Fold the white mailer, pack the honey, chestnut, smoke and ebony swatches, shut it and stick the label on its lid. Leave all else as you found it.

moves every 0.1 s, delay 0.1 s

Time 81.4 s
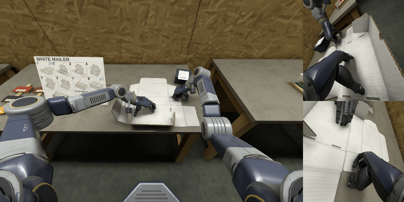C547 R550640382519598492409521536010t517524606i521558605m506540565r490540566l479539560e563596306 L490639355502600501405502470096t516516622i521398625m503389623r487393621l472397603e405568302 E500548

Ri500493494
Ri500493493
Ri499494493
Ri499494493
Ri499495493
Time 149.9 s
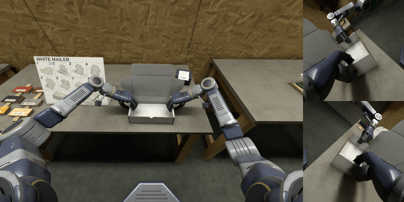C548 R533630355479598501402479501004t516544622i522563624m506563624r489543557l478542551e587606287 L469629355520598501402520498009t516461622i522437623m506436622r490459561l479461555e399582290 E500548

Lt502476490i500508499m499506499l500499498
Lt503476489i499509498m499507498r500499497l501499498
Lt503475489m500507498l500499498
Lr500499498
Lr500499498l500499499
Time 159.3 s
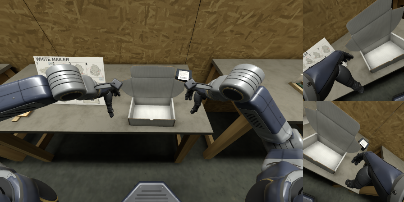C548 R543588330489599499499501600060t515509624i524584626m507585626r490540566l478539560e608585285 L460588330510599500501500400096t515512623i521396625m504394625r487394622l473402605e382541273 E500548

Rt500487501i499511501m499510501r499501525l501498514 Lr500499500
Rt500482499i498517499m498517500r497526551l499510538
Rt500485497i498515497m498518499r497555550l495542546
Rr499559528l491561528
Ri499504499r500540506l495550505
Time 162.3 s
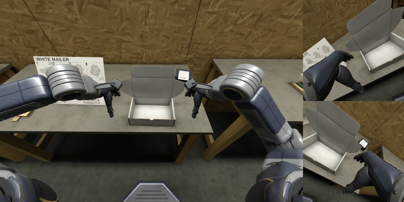C548 R543588330489599499499501600096t515488623i521606624m504606625r487607622l472603603e608585285 L460588330510599500501500400096t515512623i521396625m504394625r487393622l471396602e382541273 E500548

Le501524508
Le501522507
hold
hold
L500499499500500500500
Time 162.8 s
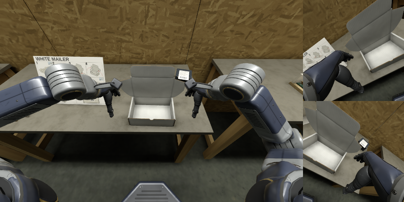C548 R543588330489599499499501600096t515488623i521606624m504606625r487607622l472603603e608585286 L460588330510599500501500400096t515512623i521396625m504394625r487393622l471396602e382550275 E500548

hold
hold
B500501500
B500504500
B501509500
B502514500
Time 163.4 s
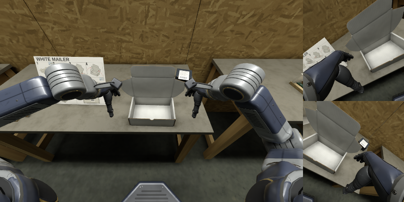C548 R543588330489599499499501600096t515488623i521606624m504606625r487607622l472603603e607585286 L460588330510599500501500400096t515512623i521396625m504394625r487393622l471396602e382550275 E500548

B503519500
B503524500
B503529501
B503534501
R499499498 B504538500
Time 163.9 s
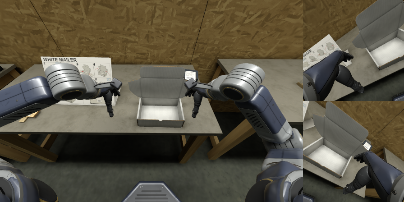C548 R543588330489599499499501600096t515488623i521606624m504606625r487607622l472603603e609585285 L460588330510599500501500400096t515512623i521396625m504394625r487393622l471396602e384550275 E500548

B505541500
B506545501
B506549501
B506553501
B506556501
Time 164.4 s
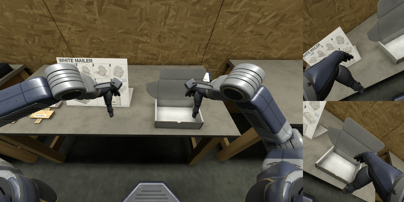C548 R543588330489599499499501600096t515488623i521606624m504606625r487607622l472603603e610585285 L460588330510599500501500400096t515512623i521396625m504394625r487393622l471396602e385550275 E500548

B507559501
B507562501
B507564501
B508566501
B508568501
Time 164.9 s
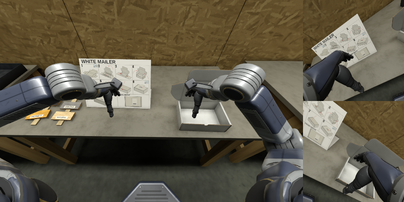C548 R543588330489599499499501600096t515488623i521606624m504606625r487607622l472603603e611585285 L460588330510599500501500400096t515512623i521396625m504394625r487393622l471396602e386550275 E500548

B508570501
B508571501
B509571501
B508571501
B508571501
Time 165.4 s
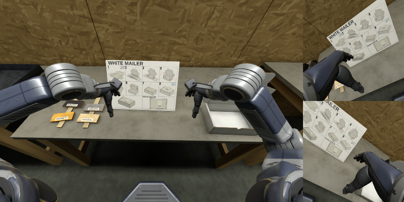C548 R543588330489599499499501600096t515488623i521606624m504606625r487607622l472603603e612585285 L460588330510599500501500400096t515512623i521396625m504394625r487393622l471396602e386550275 E500548

B508571500
B509570500
B508569501
B508568502
B507567501
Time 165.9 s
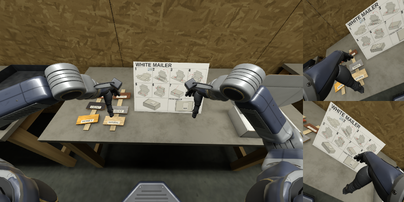C548 R543588330489599499499501600096t515488623i521606624m504606625r487607622l472603603e612585285 L460588330510599500501500400096t515512623i521396625m504394625r487393622l471396602e386550275 E500548

B507564501
B507562501
B507559501
B507556500
B506553500
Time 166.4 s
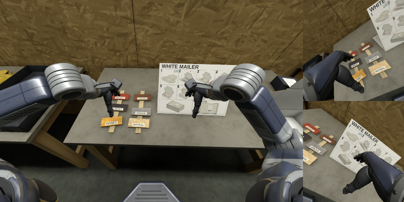C548 R543588330489599499499501600096t515488623i521606624m504606625r487607622l472603603e611585285 L460588330510599500501500400096t515512623i521396625m504394625r487393622l471396602e386550275 E500548

B506549501
B505545501
B505542501
B504538500
B504533500
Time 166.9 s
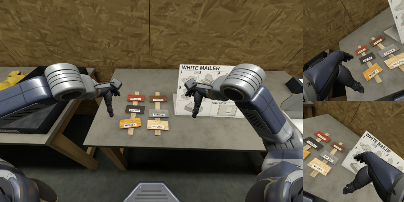C548 R543588330489599499499501600096t515488623i521606624m504606625r487607622l472603603e610585285 L460588330510599500501500400096t515512623i521396625m504394625r487393622l471396602e385550275 E500548

B503528500
B503524501
B502519501
B502514500
B501509500
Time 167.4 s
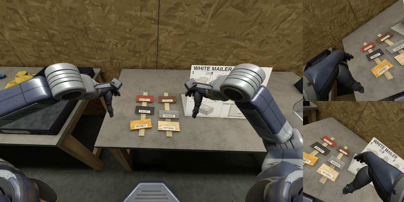C548 R543588330489599499499501600096t515488623i521606624m504606625r487607622l472603603e609585285 L461588330511599500501500400096t515512623i521396625m504394625r487393622l471396602e383550275 E500548

B501505500
hold
hold
hold
hold
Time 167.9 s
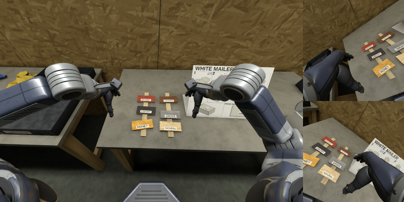C548 R543588330489599499499501600096t515488623i521606624m504606625r487607622l472603603e607585285 L460588330510599500501500400096t515512623i521396625m504394625r487393622l471396602e382550275 E500548

hold
hold
hold
hold
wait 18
R495516512500501498500t500510501i500496501m500495500r500496500l500496502e504495499 L512516500500498500500t500497501i500504501m500504500r500504500l501503502
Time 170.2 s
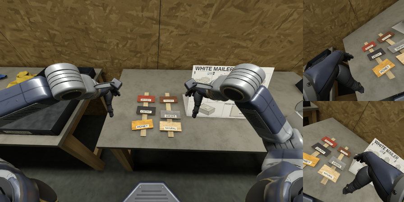C548 R543588330489599499499501600096t515488623i521606624m504606625r487607622l472603603e608585285 L460588330510599500501500400096t515512623i521396625m504394625r487393622l471396602e382550275 E500548

R489533525500502496500t500517501i500488501m500487500r500488500l500490505e500498502 L523533501500495500500t500489501i500512501m500512500r500512500l501509505
R488539529500502496500t500515501i500487501m500487500r500488500l500490505e492506506 L527540503500494500500t500489501m500512500
R488539529501501496500t500507500i500489500m500488500r500488500l500495502e488510507 L527540503500494500500t500488500i500507499m500512500r500511500l500508504
R488539528501501495500t500502500i500496500m500495500r500495500l500497501e486511508 L526539501501495500500t500496500i500500499m500505500r500504500l500502501
R488540525501502496500t500503500i500499500m500499500r500496500e483517506 L523539500501496500500t500496500i500503500m500504500r500504500l500503501
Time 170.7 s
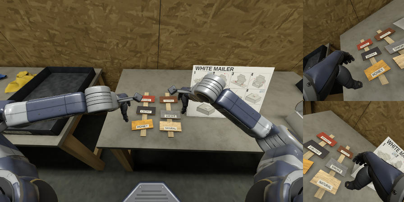C548 R538606344496600499502501600072t515504624i521591625m504591625r488592622l472592608e605586287 L473607332510599500510499400074t515498624i521408626m504409625r488407622l472406607e391555288 E500548

R491543517501502497500t500501500i500498500m500499500e486522498 L516542500500497500500t500496500i500501500m500501500r500503500l500503501
R495543510i500498500e491521492 L509541500500498500500t501491500i500504500m500502500
R498527504 L504525499t500499500i500499500m500501500
R500509500 Li500501500
L499500499
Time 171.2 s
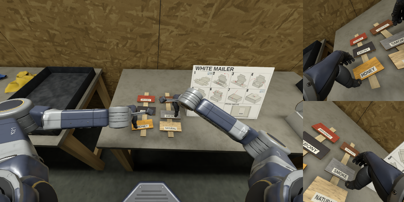C548 R534625351500600500504500600069t515505624i521589625m504589625r488590622l472591608e599595286 L479625332510599501514500401067t515492625i521410626m504411625r488410622l472409609e399566296 E500548

L499499499
hold
hold
L500499500
L499499500
L499499500
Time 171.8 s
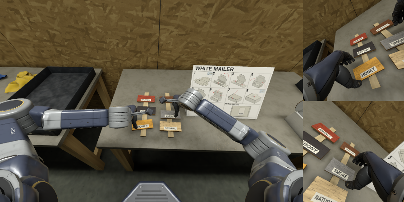C548 R534625351500600500504500600069t515505624i521589625m504589625r488590622l472591608e599596286 L479625332510599501514500401068t515495625i521411626m504411625r488410622l472409609e399566296 E500548

hold
hold
hold
R500510499 L501510498500499500500
R501520500 L501520497500498500500
R501520500 L500520498
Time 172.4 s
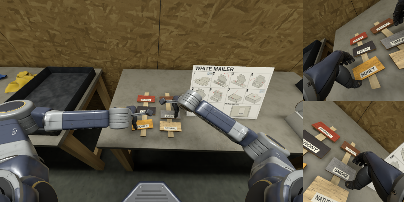C548 R534628351500600500504500600069t515505624i521589625m504589625r488590622l472591608e599596286 L479628332510599501515500401068t515495625i521411626m504411625r488410622l472409609e399568296 E500548

R500516500 L500516499
R500514499 L500514499
R500512499 L500512499e502504500
R500506499 L500507499
L500501499
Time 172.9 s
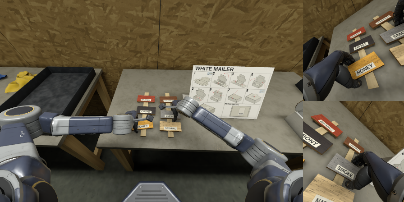C548 R535637351500600500504500600069t515505624i521589625m504589625r488590622l472591608e598601282 L479636332510599502515500401068t515495625i521411626m504411625r488410622l472409609e400573295 E500548

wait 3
R500500499
Rt500506500i500495500m500495500r500495500l500493501 Lt500496500i500504500m500505500r500504500l500507501
hold
Rt500506500i500495500m500495500r500495500l500494500 Lt500496500i500504500m500505500r500504500l500506500
Rt500505500i500495500m500495500r500495500l500496500 Lt500496500i500504500m500505500r500505500l500504500
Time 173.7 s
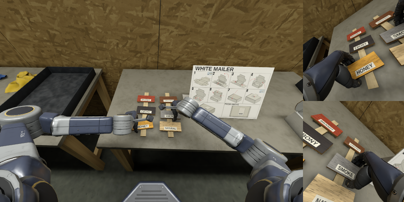C548 R535637351500600500504500600061t515509624i521585625m504586625r488586622l472585609e598601281 L479636332510599501515500401063t515492625i521414626m504415625r488413622l472415610e400573295 E500548

Rt500504500i500495500m500495500r500495500l500496500 Lt500496500i500504500m500505500r500505500l500504500
Rt500499500i500495500m500495500r500495500l500495500 Lt500496500i500504500m500505500r500505500l500505500
Rt500504500i500499500m499500500r500495500l500498500 Lt500501500i500505500m500501500r500505500
Rt500513499i500496500m500499500r500497500 Li500505500r500505500l500504500
Rt501522497i500493499m500498499r500499500 Lt500499500i500500499m500501500r500505500l500501500
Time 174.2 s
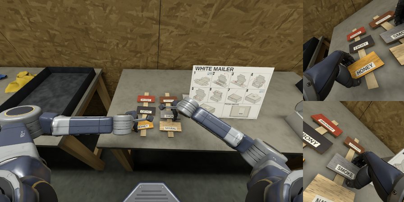C548 R535637351500600500504500600055t516510624i521580626m504580625r488580622l472579609e598601281 L479636332510599501515500401055t515490625i521420626m504420626r488420622l472422609e400573295 E500548

Rt500522497i500491499m500496499r500498500 Lt500489499i500502499m500503499r500501500
Rt500522497i500488499m500493499l501498500 Lt501480498i500505499m500505499r500501499
Rt500520497 Lt501478497i500510499m500505499r500504499
Lm500506499r500504499
Lt500479497i499513499m500508499l500502500
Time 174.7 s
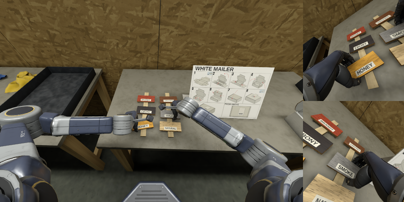C548 R535637351500600500504500600052t516514624i521581626m504581625r487581622l473578609e598601281 L479636332510599501515500401052t516488624i521420625m504421625r487421622l472423609e400573295 E500548

hold
hold
hold
R500486499e503492507 L500486499
R500471499e504486512 L500470499
R500459498t499521496i500488498r501497499e502482516 L499458499
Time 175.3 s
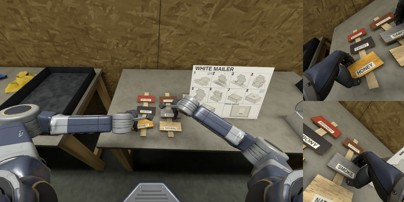C548 R535633351500600500504500600052t516514624i521581626m504581625r487581622l473577609e599600282 L479632332510599502516500401052t516488624i520421625m503422626r487422621l472425609e400572295 E500548

R500454495e502481516 L496453497500501500500
R501457483500499501500e506486507 L487454489500504500500
R502463468500498503500e509493497 L477458481500507500500
R503471457500498504500e512500488 L469464476500509500500
R504478452500498505500e511504483 L468472475500509500500
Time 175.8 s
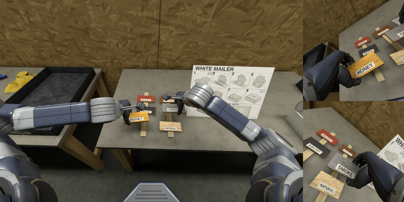C548 R535611341497600500502500600052t515514624i521580625m504581625r488581621l473577609e602592286 L472608326510599501508500400052t516488624i520421626m503422626r487422621l472425609e392558290 E500548

R504482451500498505500e510506481 L480484484500506500500t499479496i500511498
R504484455499498504500e508506484 L494495495
R503491473499499503500e504502491
R501498491
hold
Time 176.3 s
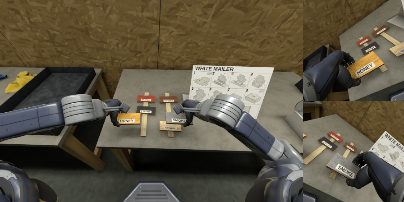C548 R537603322490599501499499600052t515514624i521580625m504581625r488581621l473577609e607594279 L464603321510599500501500400052t515488624i521422625m503422626r487422621l472425609e382554276 E500548

hold
R500499499
hold
hold
L500500499
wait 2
